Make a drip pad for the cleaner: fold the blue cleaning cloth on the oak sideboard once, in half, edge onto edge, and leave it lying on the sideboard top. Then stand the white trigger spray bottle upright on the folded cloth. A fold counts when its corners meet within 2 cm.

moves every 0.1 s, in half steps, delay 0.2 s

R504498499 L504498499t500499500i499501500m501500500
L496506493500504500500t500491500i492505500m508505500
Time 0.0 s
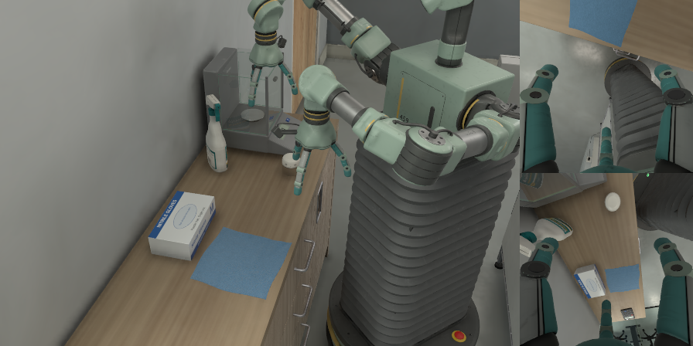C536 R503674589500600500548500412142t500418647i571541647m429541647e531612654 L532687505500600500452500588142t500582647i571459647m429459647e578640454

L487518484500508500500t500488500i490506500m510506500
L476534472500514500500t500489500i490505500m510506500
L469544466500518500500t500492500i491505500m509505500
L463550461500522500500t500494500i490505500m510506500
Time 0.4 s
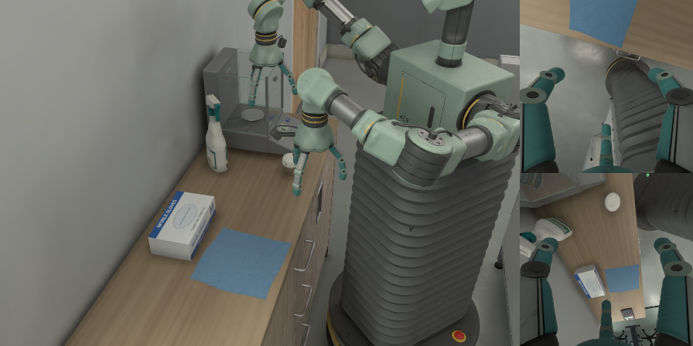C536 R503674589500600500548500412142t500418647i571541647m429541647e531612654 L531688504500600500454500589131t500574647i564464647m436463647e578641454

L461554457500524502500t500495500i491506500m510505500
L459556457500524502500t500495500i491506500m510505500
L458556455500524502500t500493500i490506500m510506500
L459554457500524500500t500492500i490505500m510506500
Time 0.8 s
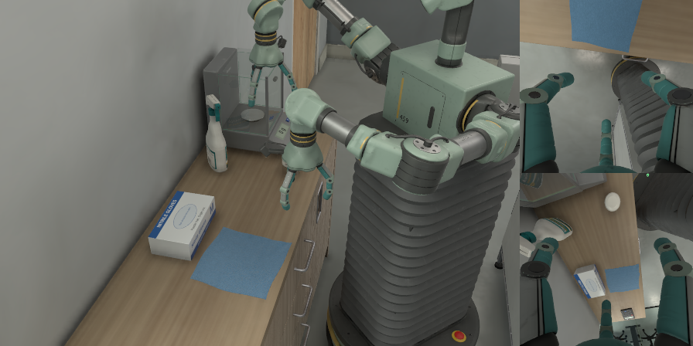C536 R503674589500600500548500412142t500418647i571541647m429541647e531612654 L523698497501600500466500594104t500563647i551471647m450471647e578645453

L461556457500524500500t500492500i490505500m510506500
R502496500 L461556457498524502500t500492500i490506500m510506500
L459556457498524502500t500492500i490506500m510506500
L459554457498522502500t500491500i489506500m511506500
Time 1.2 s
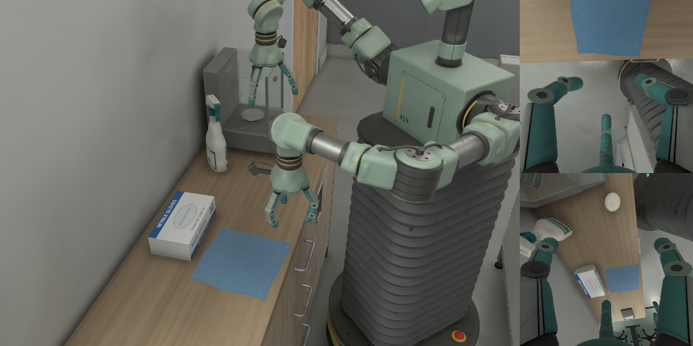C536 R503674589500600500548500412142t500418647i571541647m429541647e531612654 L515708489501600500481500598080t500554647i539477647m462478647e576650453

L459554457500522500500t500489500i489506500m511506500
L461558457500524500500t500488500i495503500m505503500
L463560459500524502500t500487500i495503500m504503500
L466562462500524502500t500488500
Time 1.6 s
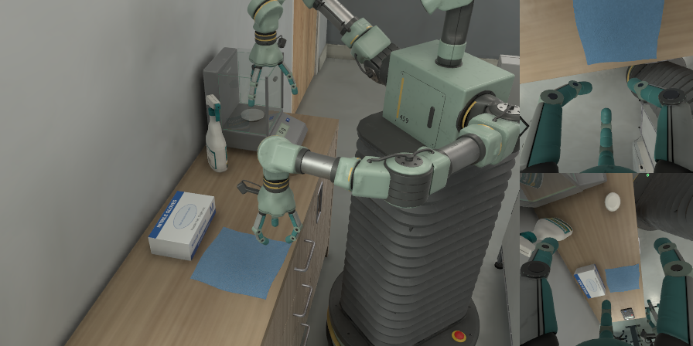C536 R503674589500600500548500412142t500418647i571541647m429541647e531612654 L508718482501600500494500600052t500541647i527484647m474485647e574656456

L468564464500524502500t500492497i488507495m512507495
L469566470500524502500t500496500i499501500m501500500
L474570471498524502500
L479572476498524500500m495497502
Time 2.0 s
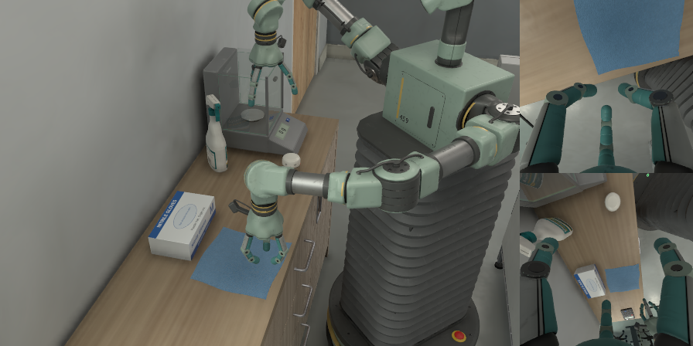C536 R503674589500600500548500412142t500418647i571541647m429541647e531612654 L502728476501600501508499600036t500528646i521488646m479488646e570662460

L483576479498524500500
L487572486500522502500i501499500
L494566489500520502500
L498554492500516502500
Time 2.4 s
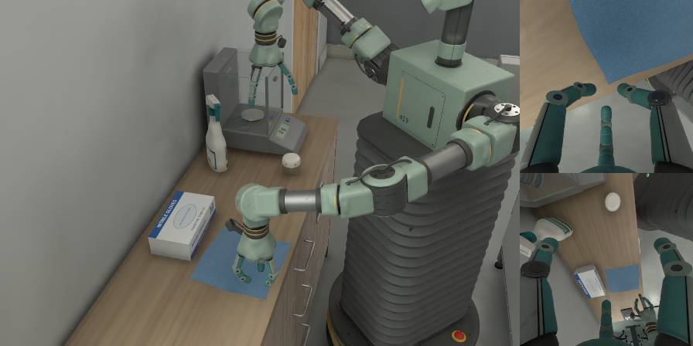C536 R503674589500600500548500412142t500418647i571541647m429541647e531612654 L496743471501600500524500597038t500527647i523487647m477486647e566670466

L502544498500512500500
L502530500498508500500
hold
hold
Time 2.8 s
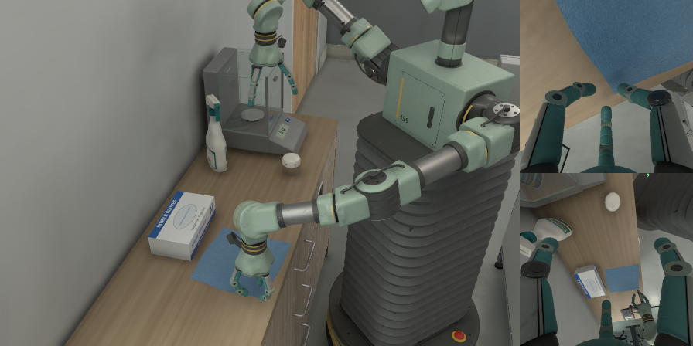C536 R503674589500600500548500412142t500418647i571541647m429541647e531612654 L495753470500600500533500594038t500527647i523486647m477486647e564677471

hold
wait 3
L508494500
L510492500
hold
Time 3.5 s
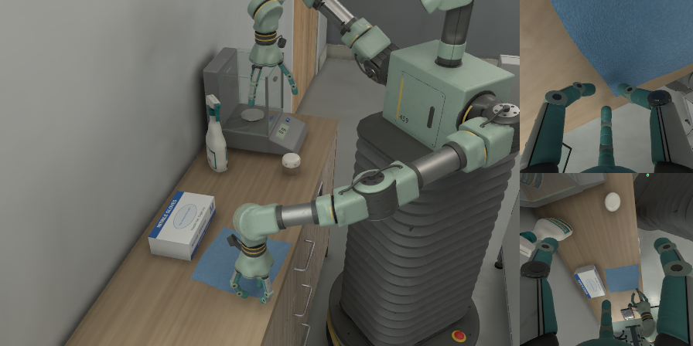C536 R503674589500600500548500412142t500418647i571541647m429541647e531612654 L495755470500600500534500594038t500527647i523486647m477486647e564679473

hold
hold
hold
L505502503
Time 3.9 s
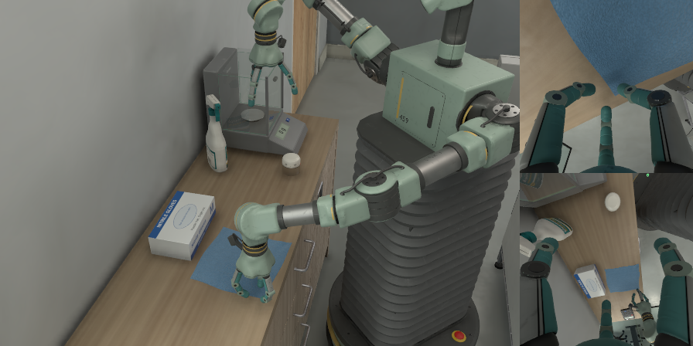C536 R503674589500600500548500412142t500418647i571541647m429541647e531612654 L496754470500600500534500594038t500527647i523486647m477486647e565678471

L507510505
L507518507
L507518505
L507516503
L506512501
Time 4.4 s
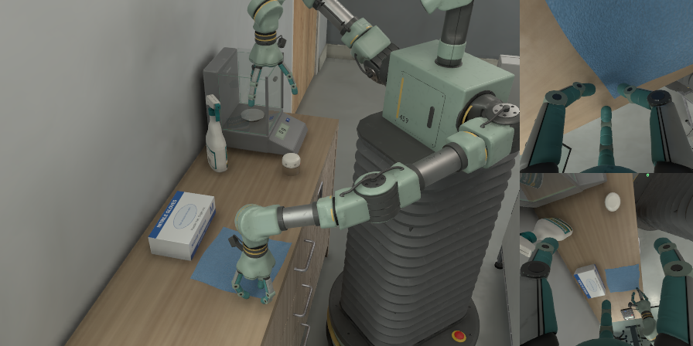C536 R503674589500600500548500412142t500418647i571541647m429541647e531612654 L496756470500600500534500594038t500527647i523486647m477486647e565679472

hold
hold
L504500499
hold
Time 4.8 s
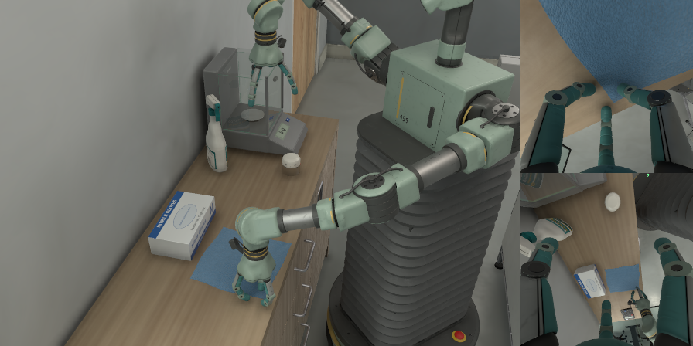C536 R503674589500600500548500412142t500418647i571541647m429541647e531612654 L496758471500600500534500594038t500527647i523486647m477486647e565681473

hold
hold
L506500501t500494500i495503500m505503500
L507500505
L507500505t500494500i495503500m505503500
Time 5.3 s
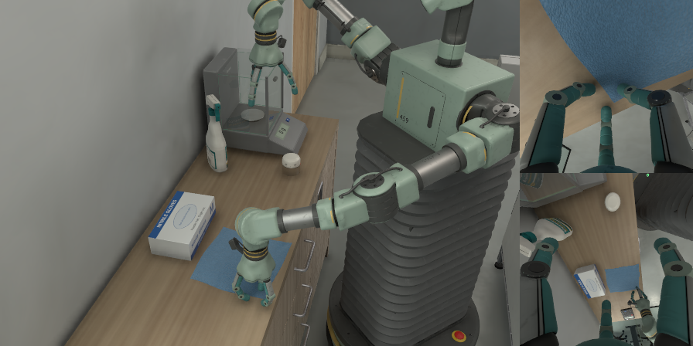C536 R503674589500600500548500412142t500418647i571541647m429541647e531612654 L496758471500600500534500594038t500527647i523486647m477486647e564681473

L507500507t500495500i495503500m505503500
L507500507t500495500i495503500m505503500
L507500507t500495500i495503500m505503500
L507500507t500495500i495503500m505503500
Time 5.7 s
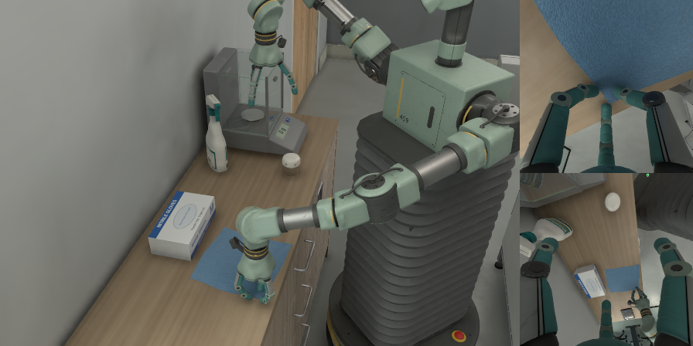C536 R503674589500600500548500412142t500418647i571541647m429541647e531612654 L496759471500600500534500594026t500521647i518489647m482489647e565681473

L507500507t500495500i495503500m505503500
L507500507t500495500i495503500m505503500
L507502507t500495500i495503499m505503499
L508502509t500495500i495503499m505503499
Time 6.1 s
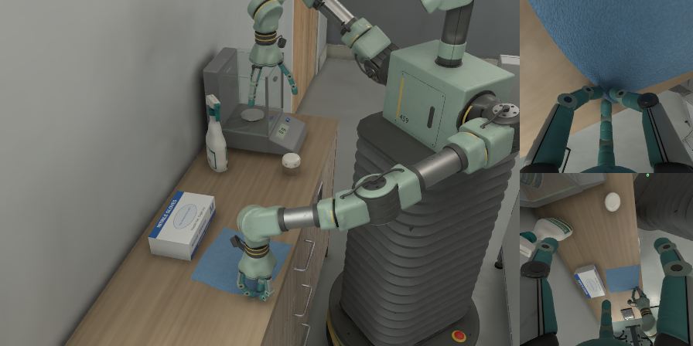C536 R503674589500600500548500412142t500418647i571541647m429541647e531612654 L497759473500600500534500594011t500513647i512493647m488493647e565681472

L508502509t500495500i495503500m505503500
L508502509t500495500
Lt500494500i494505499m501502499
Lt500497498i496504497m504504497
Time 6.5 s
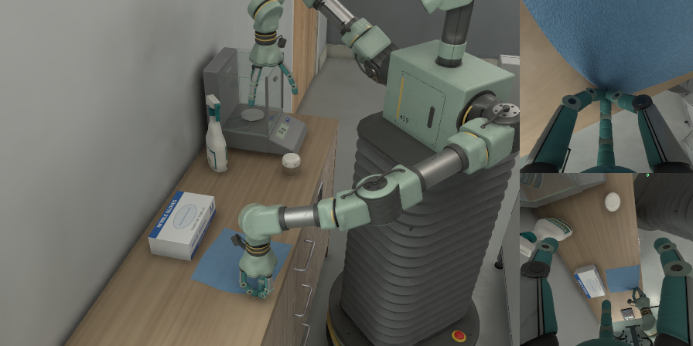C536 R503674589500600500548500412142t500418647i571541647m429541647e531612654 L497758474500600499534501594003t500508647i508494648m492494648e566681471

Lt500485491i481513487m519513487
L507504503t500475483i469520473m532521474
Lt500468476i462524462m538524462
Lm538524463
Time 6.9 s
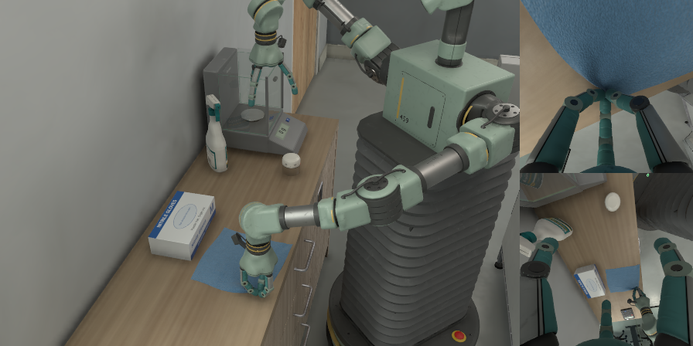C536 R503674589500600500548500412142t500418647i571541647m429541647e531612654 L497758475500600499534501594001t500507647i507494648m492494648e566680470

Lt500469477
Li465523463
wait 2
L510482508496500503500
L514462520493500504500
